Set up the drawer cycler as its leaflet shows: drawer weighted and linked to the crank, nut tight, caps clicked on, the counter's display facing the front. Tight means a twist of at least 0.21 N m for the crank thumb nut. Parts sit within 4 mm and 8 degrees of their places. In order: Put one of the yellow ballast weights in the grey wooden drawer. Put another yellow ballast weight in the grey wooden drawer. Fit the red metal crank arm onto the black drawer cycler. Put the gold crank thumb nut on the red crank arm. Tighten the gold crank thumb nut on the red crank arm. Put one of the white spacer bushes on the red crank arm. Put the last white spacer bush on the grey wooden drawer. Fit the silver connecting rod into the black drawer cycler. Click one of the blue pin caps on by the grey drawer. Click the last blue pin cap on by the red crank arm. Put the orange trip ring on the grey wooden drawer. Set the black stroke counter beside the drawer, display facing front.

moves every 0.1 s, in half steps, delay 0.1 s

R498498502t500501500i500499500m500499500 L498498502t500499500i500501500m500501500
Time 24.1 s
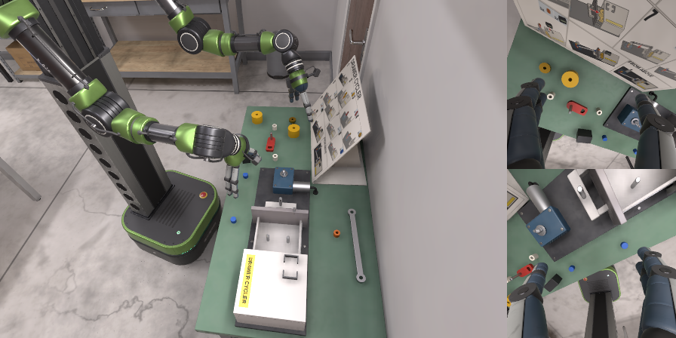C550 R478682397513599502445509417126t500425646i512574647m488574647e383631417 L529681473515599493530488405126t500575645i512426647m488426647e433629522

R496498511498496498500t500509500i500491500m500491500 L496500513499498496500t500491500i500509500m500509500
R495498530495490491500t500512500i500488500m500488500 L490502533495496491500t500488500i500512500m500512500
R493496554493482484500t500511499i500489499m500489499 L483504562491492482500t500489500i500511500m500511500
R491494576490474478500t500510499i500490499m500490499 L475502587486486475500t500489500i500511500m500511500
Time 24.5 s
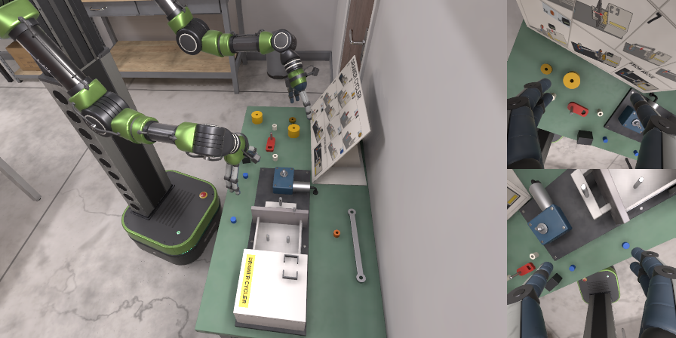C550 R478682399515599502448509415111t500435646i512563647m488563647e382632418 L529681475517598492531487406112t500565646i512436647m488436647e432630523

R483488599486466473500t500511500i500489500m500489500 L460494611483482469500t500489500i500511500m500511500
R475482618483460467500t500512500i500488500m500488500 L443482628484478463500t500489500i500511500m500511500
R465474628484456463500t500512500i500488500m500488500 L430468634485476459500t500489500i500511500m500511500
R457468631485454461500t500504500i500497500m500497500 L420454632487474457500t500489500i500511500m500511500
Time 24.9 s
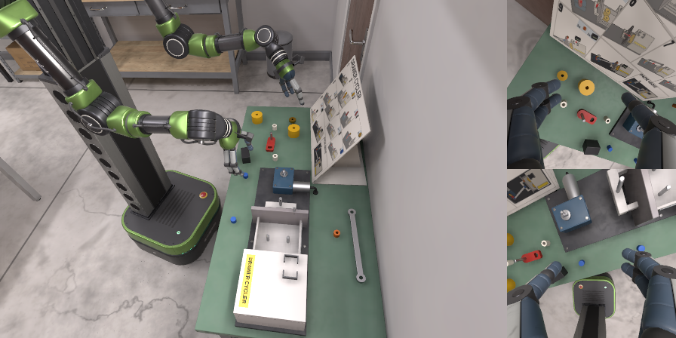C550 R476680414530595498466509406084t500449645i512550647m488550647e373636425 L523680493535593486536473411086t500552646i512449647m488449647e415638531

R452460626486456461500t500513500i500490500m500490500 L421444616490474462500t500489500i500511500m500511500
R447456619486458461500t500503500i500497500m500497500 L426442599494476466500t500489500i500511500m500511500
R445454604488462465500t500512499i500490500m500490500 L438448574497480473500t500498500i500502500m500502500
R448458590491466470500t500498500i500501500m500501500 L450456556498484479500t500489498i500509499m500509499
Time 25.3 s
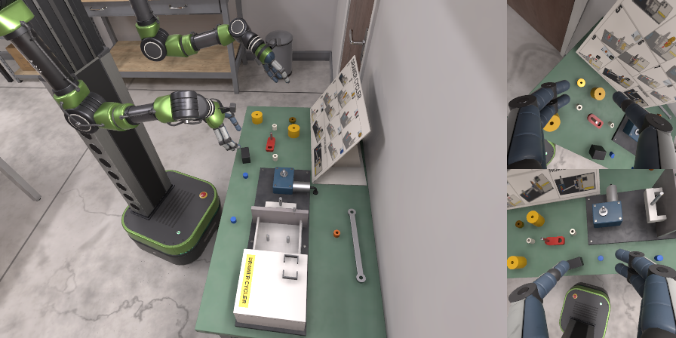C550 R469674435550587500492505400067t500458646i512542647m488542647e358641433 L511672511555582487541460418060t500539646i512462647m488462647e390643537

R455462571492472474500 L465468537498490486500t500498499i500502499m500502499
R464468557496478479500 Lt500488498i500509499m500509499
R475476538496486485500 Lt500500501i500500501m500500501
Lt500493500i500506500m500506500
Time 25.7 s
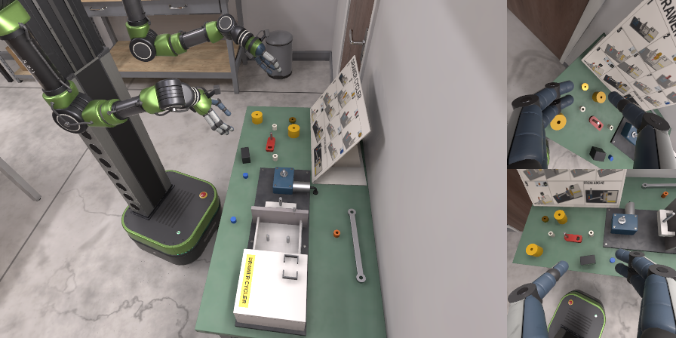C550 R462668446561579505507500400069t500457646i512543647m488543647e347642436 L506667517562578489542455421046t500531644i512468646m488468646e379642537

R492494509 L498498502t500504501i500499500m500499500
Li500499500m500499500
hold
hold
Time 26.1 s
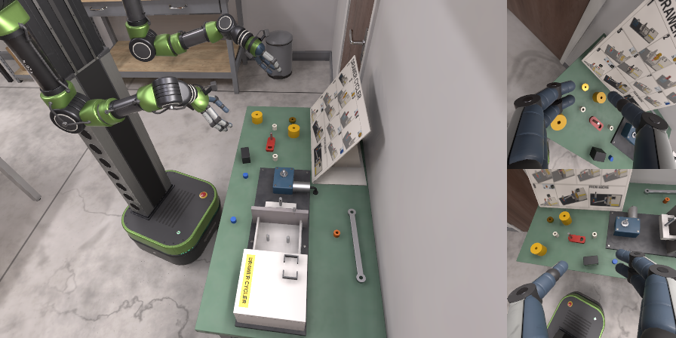C550 R462667448563577506509500400069t500456646i512543647m488543647e344643436 L506667517562578490542456421049t500534646i512468647m488468647e378642537

hold
hold
R496498499 L496498499
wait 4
B504496504
L498498502 B509490511
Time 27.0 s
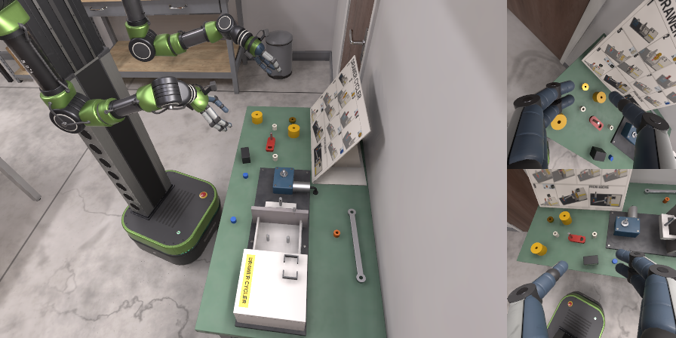C550 R461667448563577506509500400069t500456646i512543647m488543647e344643436 L506667517562578490542456421050t500534646i512468647m488468647e378642537

R498500498 B516483518
B523477525
B529471531
B534466537
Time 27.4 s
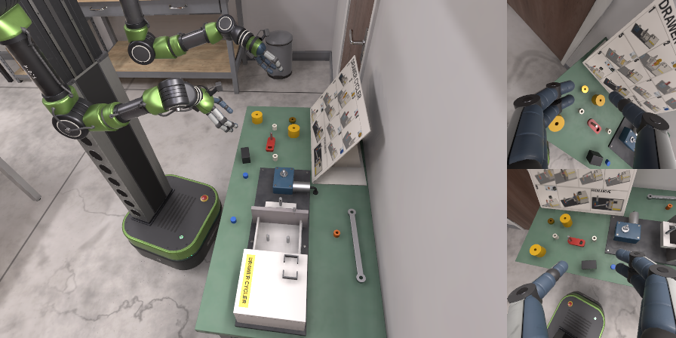C550 R467666445563577509515500401069t500456646i512543647m488543647e350643428 L508666517563577493547455424050t500534646i512468647m488468647e379642530

B539461542
B543458547
B546455550
B548453553
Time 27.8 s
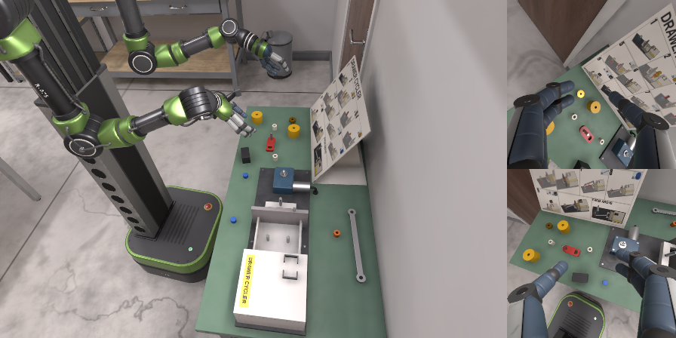C550 R482667439561577517528500404069t500456646i512543647m488543647e367643408 L513666515563577502556455430050t500534646i512468647m488468647e383642513

B550451555
B551450555
B551451555
B549452554
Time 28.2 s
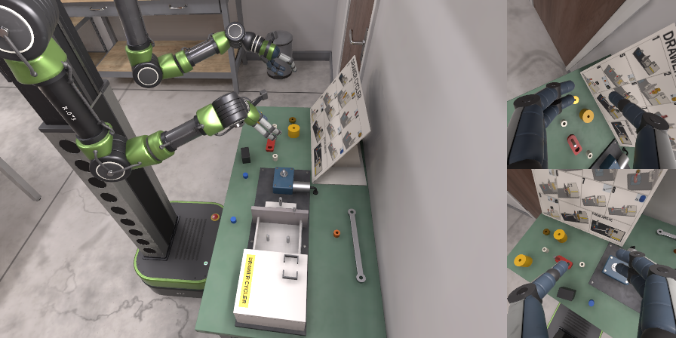C550 R501667433557577527543500410069t500456646i512543647m488543647e392643385 L519667514562578512567455440050t500534646i512468647m488468647e391642491

B547454551
B544456548
B541460544
B536465539
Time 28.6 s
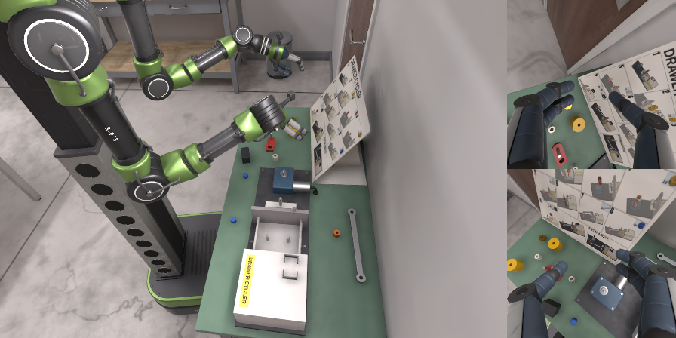C550 R520667431552577535556500417069t500456646i512543647m488543647e419643367 L526667514559578521575456451050t500534646i512468647m488468647e402642472

B530470533
B524475527
B518481521
B512488514
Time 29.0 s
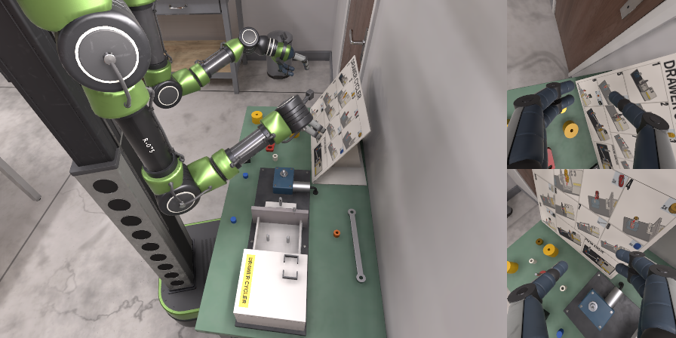C550 R531667432549578540564500423069t500456646i512543647m488543647e439643357 L530667514557578527579456458050t500534646i512468647m488468647e411642460

B506494506
hold
hold
hold
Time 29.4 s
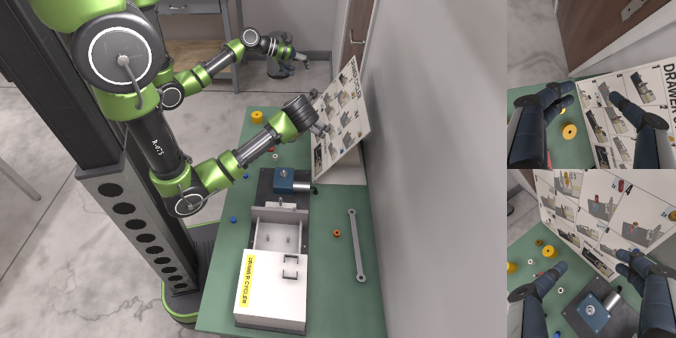C550 R533667432548577541565500424069t500456646i512543647m488543647e444643355 L530667515557578527580456460050t500534646i512468647m488468647e414642457

hold
hold
hold
hold
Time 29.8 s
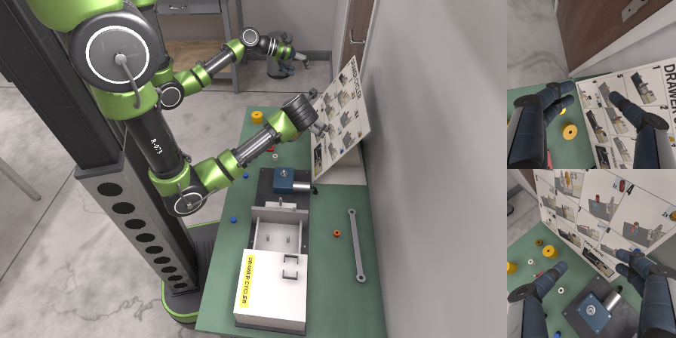C550 R533667432548578541565500424069t500456646i512543647m488543647e444643355 L530667515557578527580456460050t500534646i512468647m488468647e414642457

hold
R491510515498498500500t500497500i500502500m500502500
R486524532496498497500i500503500m500503500
R480544555494496497500
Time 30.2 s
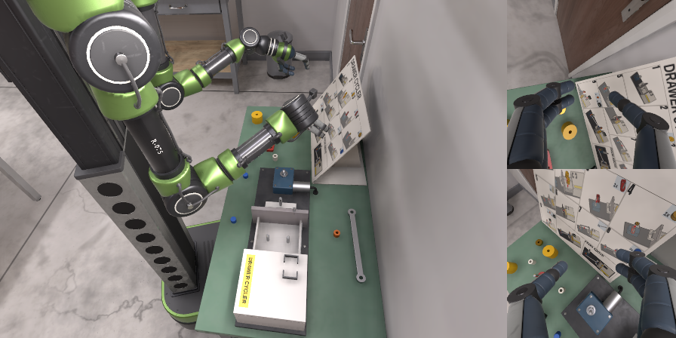C550 R533667433548578541565499424072t500455646i512544647m488544647e444643355 L530667515557578527580456460050t500534646i512468647m488468647e414642457

R473558574494494497500
R466572591492492497500t500499500
R459580605491490494500
R456586612491490494500
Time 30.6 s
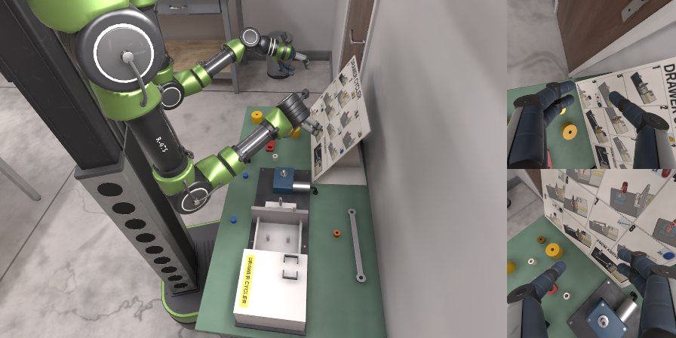C550 R529677445548578539567495426075t500453646i512545647m488545647e446643357 L530667515557578527580456460050t500534646i512468647m488468647e414642457

R455588616491490494500
R456588612491490494500
R459586609491490494500
R463576595493490495500
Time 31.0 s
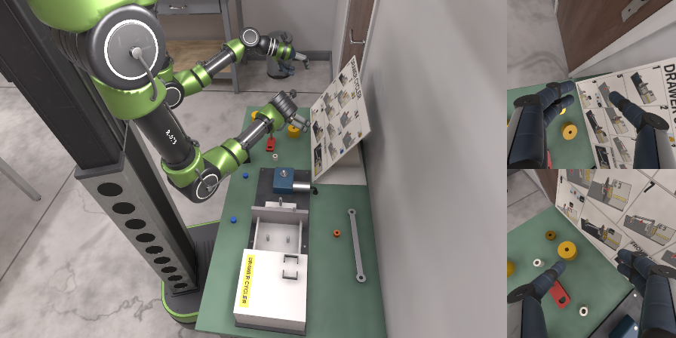C550 R522691464549579537571489430075t500453646i512546647m488546647e451642364 L530667515557578527580456460050t500534646i512468647m488468647e414642457

R468564580494492497500
R476550559496494497500
R483538542496496499500
R490524523
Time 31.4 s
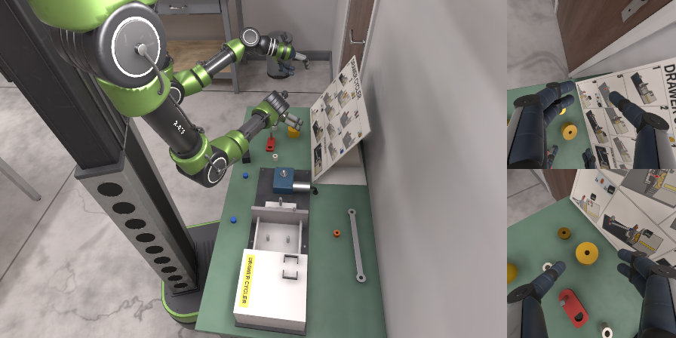C550 R518702477549579536573485434075t500453646i512546647m488546647e455640373 L530667515557578527580456460050t500534646i512468647m488468647e414642457

R494514509
R498508502
hold
hold
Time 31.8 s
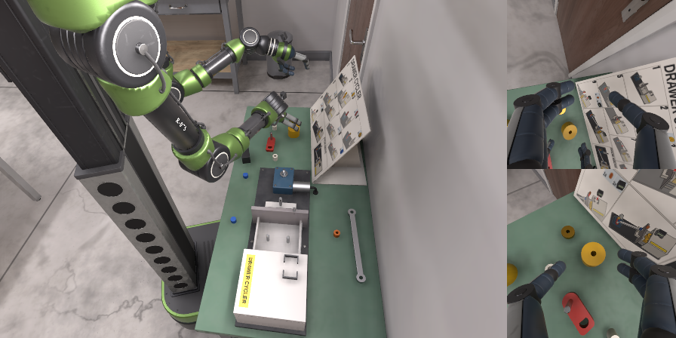C550 R517705479549580536574484434075t500453646i512546647m488546647e456639376 L530667515557578527580456460050t500534646i512468647m488468647e414642457

hold
hold
R507510505491500505500t500505500i500495500m500495500
R516522511482500511500
R525532519473500518500t500505500i500495500m500495500
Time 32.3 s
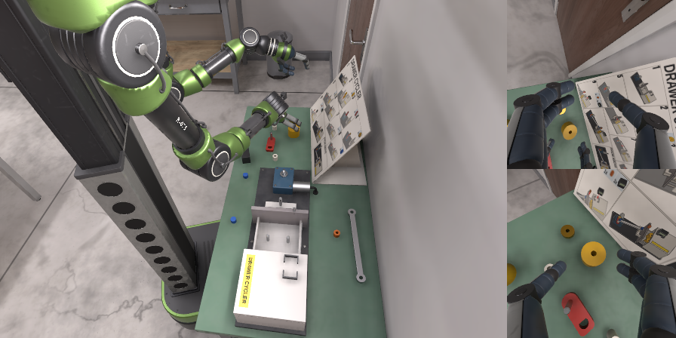C550 R517706479548581534574484435071t500455646i512543647m488543647e457639377 L530667515557578527580456460050t500534646i512468647m488468647e414642457

R527538519468500521500t500505500i500495500m500495500
R524540516470500519500t500505500i500495500m500495500
R518538511477500514500t500505500i500495500m500495500
R509530506486500510500t500505500i500495500m500495500
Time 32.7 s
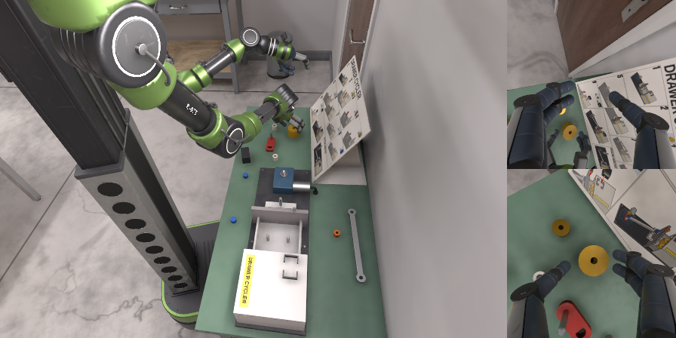C550 R521713482539590520576481438059t500461646i512538647m488538647e466632390 L530667515557578527580456460050t500534646i512468647m488468647e414642457

R504520501t500505500i500495500m500495500
Rt500505500i500495500m500495500
Rt500505500i500495500m500495500
Rt500505500i500495500m500495500
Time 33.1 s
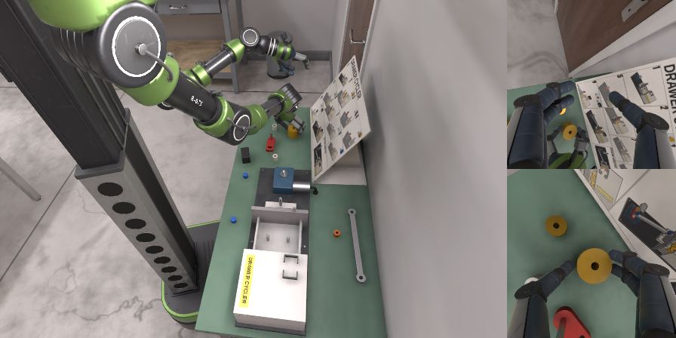C550 R522716483536592516577481439048t500467646i512532647m488532647e471627397 L530667515557578527580456460050t500534646i512468647m488468647e414642457

Rt500505500i500500499m500499500
Rt500505500i500501500m500501500
Rt500505499i500495499m500496499
Rt500513495i500486497m500487497
Rt500521492i500479495m500479495
Rt500523491i500479494m500479494
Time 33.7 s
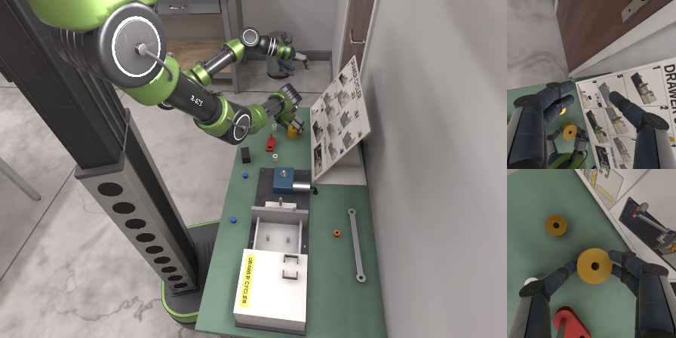C550 R522716483536592516577481439040t500473645i512530646m488530646e471627397 L530667515557578527580455460050t500534646i512468647m488468647e414642457

Rm500479494
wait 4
R498494498
hold
hold
hold
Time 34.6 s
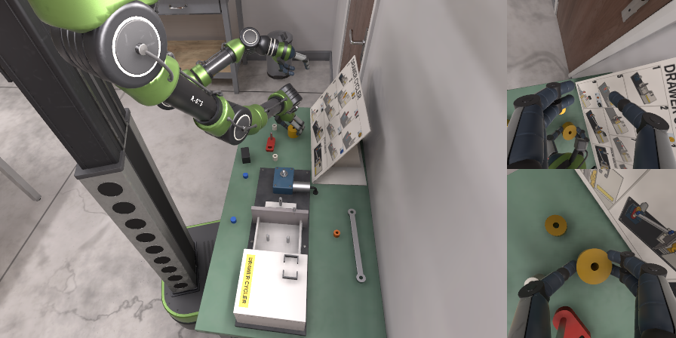C550 R522716483536592516577481439039t500473645i512529646m488529646e471627397 L530667515557578527580456460050t500534646i512468647m488468647e414642457

R498494498 L498496498
R498486498e500488502 L498488498e502490502
R498470498e500472502 L498472498e502474502
R498450498e500456500 L498454498e502458502
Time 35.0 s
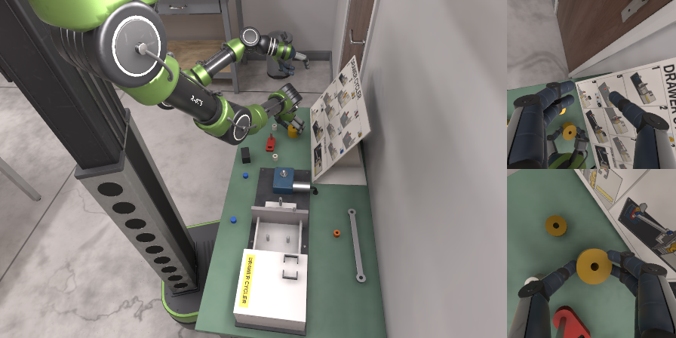C550 R523716483536592516577481439039t500473645i512529646m488529646e471627397 L530666515557578527580456460050t500534646i512468647m488468647e414642457

R496440497e500448500 L498442498e502448502
R496438497e500444500 L496442497e502444502
R496450497e502452502 L497454495e502454500
hold
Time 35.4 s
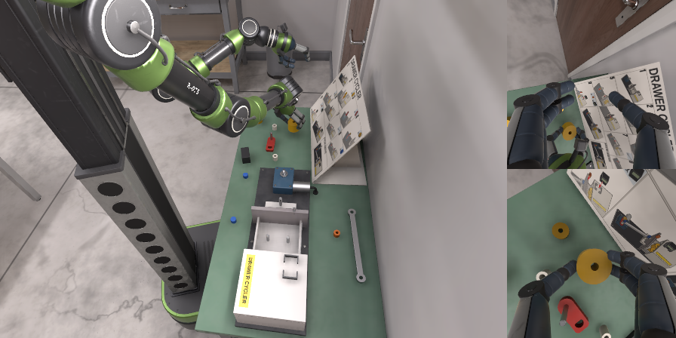C550 R522707483536592516577481439039t500473645i512529646m488529646e471620396 L530657515557578527580455460050t500534646i512468647m488468647e414635457

L498488498
hold
hold
hold
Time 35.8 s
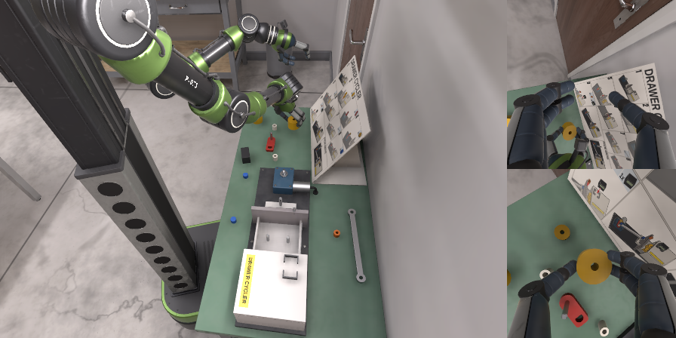C550 R522705483536592516577481439039t500473645i512529646m488529646e471616397 L530656515557578527580456460050t500534646i512468647m488468647e414631457

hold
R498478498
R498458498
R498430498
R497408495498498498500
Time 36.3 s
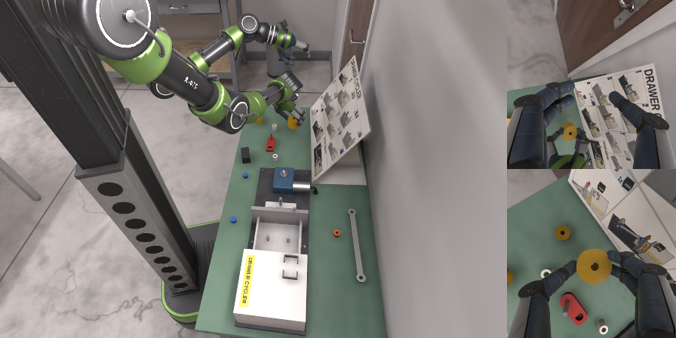C550 R522703483536592516577481439039t500473645i512529646m488529646e470617396 L530655515557578527580456460050t500534646i512468647m488468647e414631457

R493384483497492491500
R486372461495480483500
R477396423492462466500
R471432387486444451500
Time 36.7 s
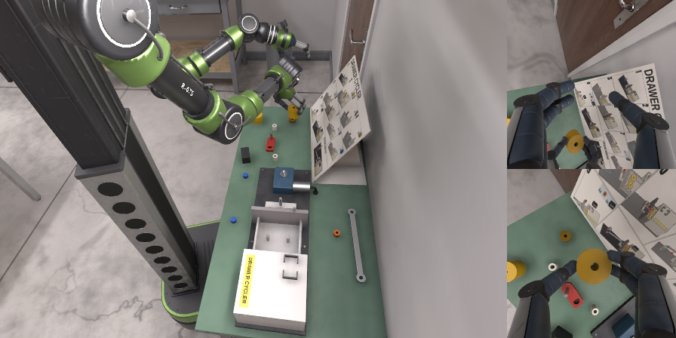C550 R522687481539591517578478442038t500473644i512528646m488529646e466621390 L530656515557578527580455460050t500534646i512468647m488468647e414631457

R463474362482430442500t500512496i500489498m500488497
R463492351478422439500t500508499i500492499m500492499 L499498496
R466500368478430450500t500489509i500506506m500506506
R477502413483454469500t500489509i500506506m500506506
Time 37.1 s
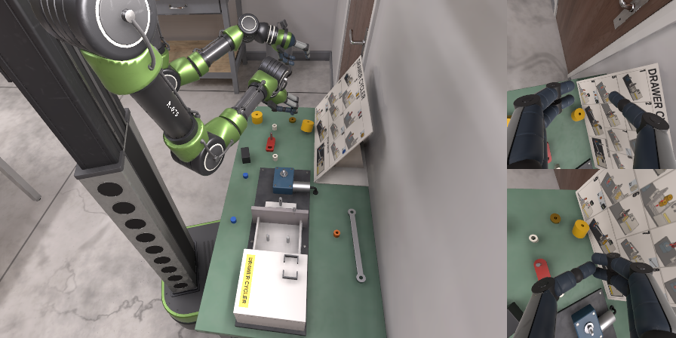C550 R518678463555579527583451473000t500498637i512508641m488507641e453629371 L530655515557578527580455460050t500534646i512468647m488468647e414631457

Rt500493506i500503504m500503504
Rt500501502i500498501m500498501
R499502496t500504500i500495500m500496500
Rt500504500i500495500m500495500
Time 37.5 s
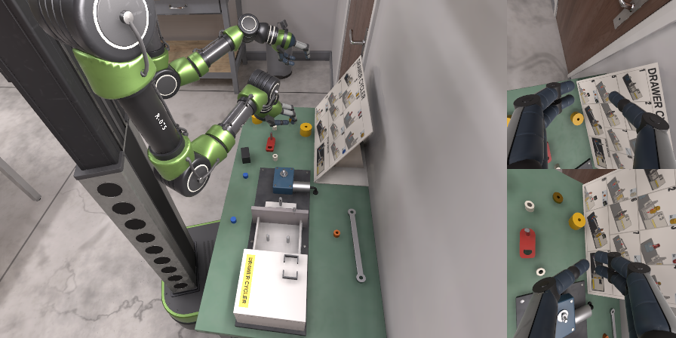C550 R515678452560573534579439493006t500489645i512512647m488512646e447631361 L530655515557578527580456460050t500534646i512468647m488468647e414631457

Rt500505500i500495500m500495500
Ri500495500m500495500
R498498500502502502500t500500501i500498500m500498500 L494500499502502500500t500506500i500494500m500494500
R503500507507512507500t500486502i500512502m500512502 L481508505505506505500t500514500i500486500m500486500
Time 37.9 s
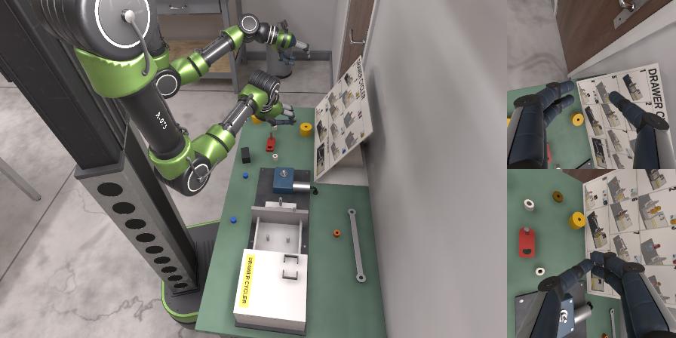C550 R515678452560573533579439493000t500494645i512507647m488506647e447631361 L530655515557578527580456460050t500534646i512468647m488468647e414631457

R509500516514524515500t500467502i500531502m500531502 L465518512510510510500t500515500i500485500m500485500
R516502525521538522500t500465500i500534500m500535500 L446528521516516515500i500489500m500489500
R521502532528550527500t500473498i500525499m500525499 L428536526521522518500
R524502537535562534500t500483498i500519498m500519498 L411544533526528523500
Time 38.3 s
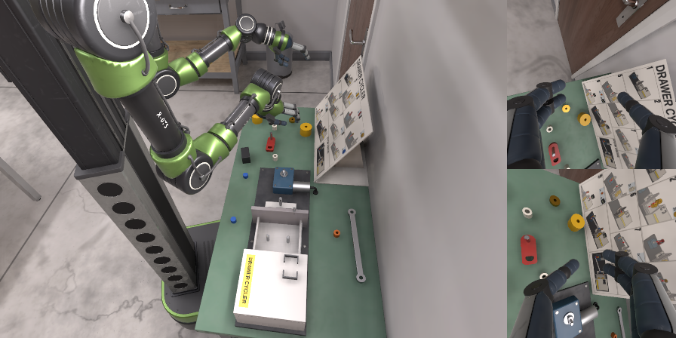C550 R517678454558575531581445481046t500467648i512530649m488530649e448631363 L526658517555579528580461454078t500549646i512453647m488453647e413631456

R526502539540570539500 L402548536530532526500
R526502539541574544500 L400550537532532528500
R526500539543576544500 L405548534530530528500
R526502539543576544500 L418544528526526525500
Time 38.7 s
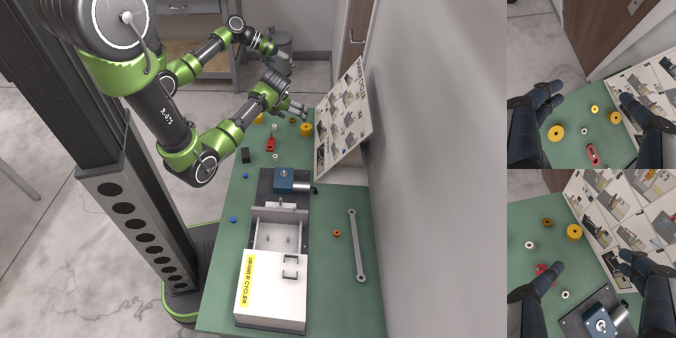C550 R521679460553581526576468443080t500451646i512548647m488548647e452630367 L511665523550581532575479437082t500550646i512451647m488451647e412630452

R526502539543576542500 L433534523521522520500
R526502539543576542500 L450526518516516515500
R526502539543578542500 L466516510510510510500
R526502539545578544500 L479508504
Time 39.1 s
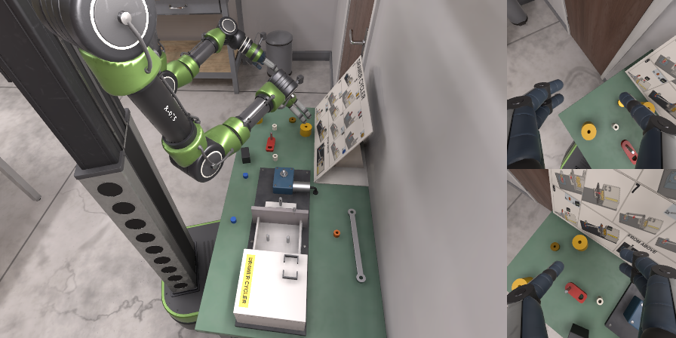C550 R525680467543587525548501412082t500450646i512549647m488549647e455629370 L500672527545581537567497426082t500550646i512451647m488451647e412630450

R526504537543576544500
R526502537541572542500 L494500499
R524502537538566537500
R521502532533558532500
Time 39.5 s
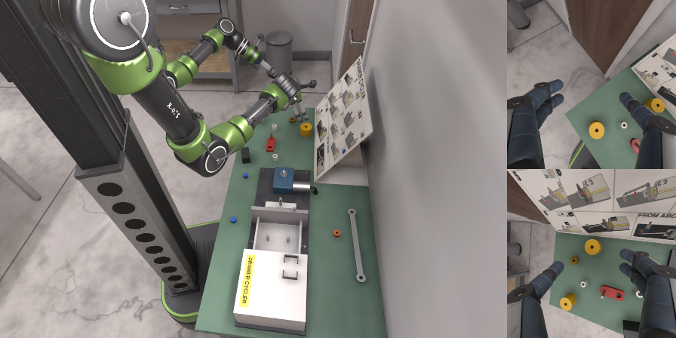C550 R529681473533590529504530405082t500450646i512549647m488549647e457628373 L497673528544582538565500424082t500550646i512451647m488451647e412630449

R518500527528548525500
R513500520521536518500
R505500515514524513500
R503498509
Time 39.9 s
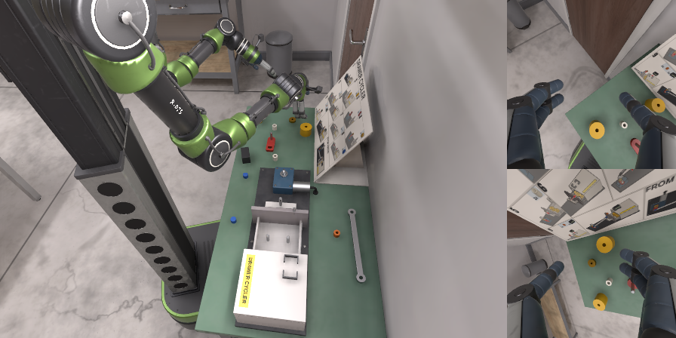C550 R533681479527589535471543414082t500450646i512549647m488549647e459627376 L497673528544582538565500424082t500550646i512451647m488451647e412630449

R500498502504506503500
hold
R498498498
hold
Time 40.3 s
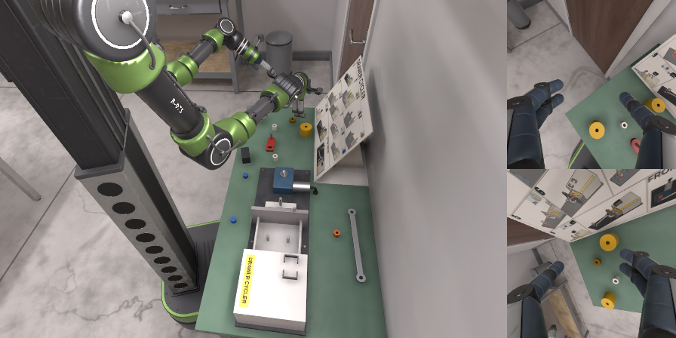C550 R533681480527589537465544418082t500450646i512549647m488549647e460627377 L497673528544582538565500424082t500550646i512451647m488451647e412630449

hold
R498504498 L498504498
R498516498e500518500 L498516498e502518502
R498536498e500536500 L498536498e502536502
R498554498e502550500 L498554498e502552502
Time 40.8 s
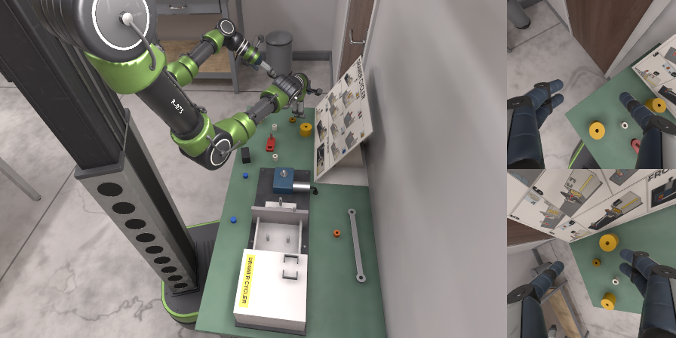C550 R533683480527589537465545418082t500450646i512549647m488549647e460627377 L497675528544582538565500424082t500550646i512451647m488451647e412630449

R498564498e502556502 L498564498e502556502
R500564498e502556502 L498564498e500556502
R498558498e500556500 L498556498e500556502
R498554498e500556500 L498554498e500556502
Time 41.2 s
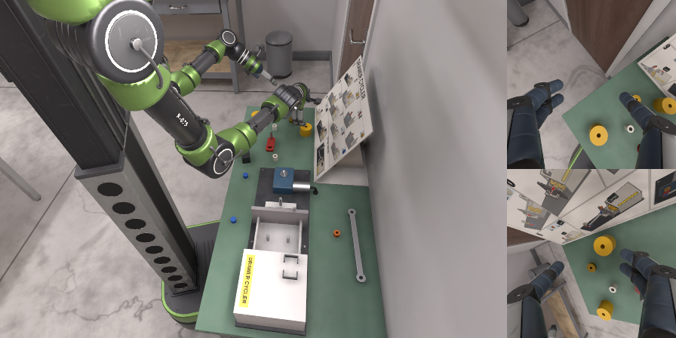C550 R533693480527589537465544418082t500450646i512549647m488549647e460636377 L497685528544582538565500424082t500550646i512451647m488451647e412639449

R498554498e500556500 L498552498e502556502
R498550498e500556500 L498550498e502556502
R498540498e498556498 L498540498e502556502
hold
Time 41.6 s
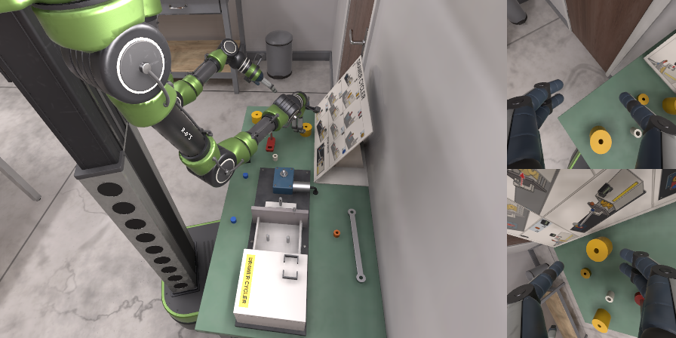C550 R533702480527589537465545418082t500450646i512549647m488549647e460645377 L497694528544582538565500424082t500550646i512451647m488451647e412648449

hold
hold
hold
R498502500500500502500
R501508504491500507500t500504500i500496500m500496500
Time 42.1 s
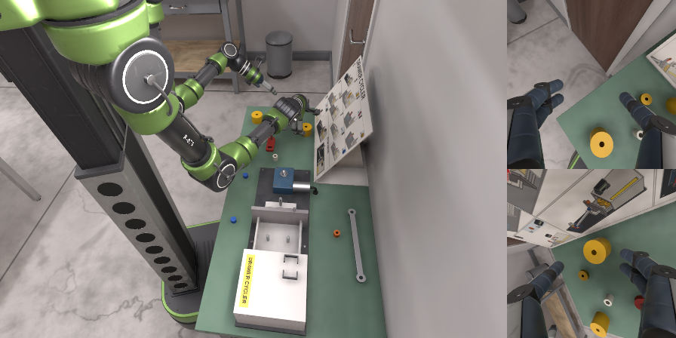C550 R533704480527589537465544418082t500450646i512549647m488549647e459650377 L497695528544582538565500424082t500550646i512451647m488451647e412652449

R507516509481500515500
R512524514468500523500i500496500m500496500
R515532517460500530500t500504500i500496500m500495500
R515532517458500531500t500504500i500495500m500495500
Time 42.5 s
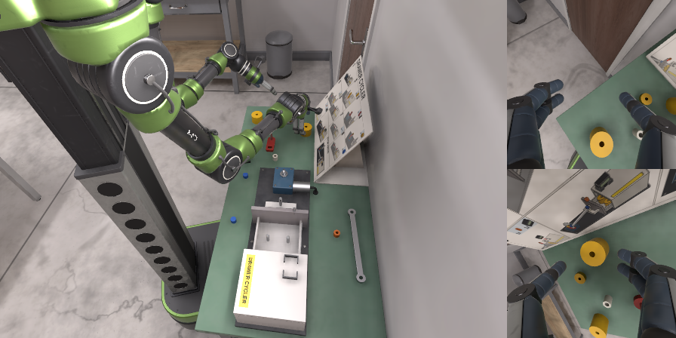C550 R534707481519595526462532413074t500454646i512545647m488545647e463647382 L497696528544582538565500424082t500550646i512451647m488451647e412652449

R514532515460500530500t500504500m500495500
R510530510465500524500t500504500i500495500m500495500
R507532507475500518500t500504500i500495500m500495500 L498498498
R504526503484500511500t500505500i500495500m500495500
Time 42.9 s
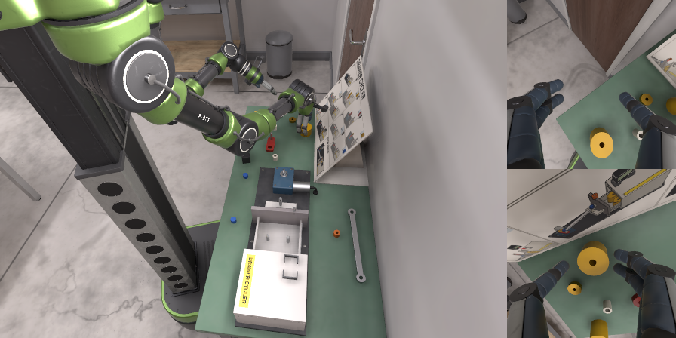C550 R536713484504600505459507409064t500459646i512540647m488539647e474638396 L497696528544582538565500424082t500550646i512451647m488451647e412652449

R500518500t500505500i500495500m500495500
Rt500505500i500495500m500495500
Rt500505500i500495500m500495500
R498500498t500506500i500495500m500495500
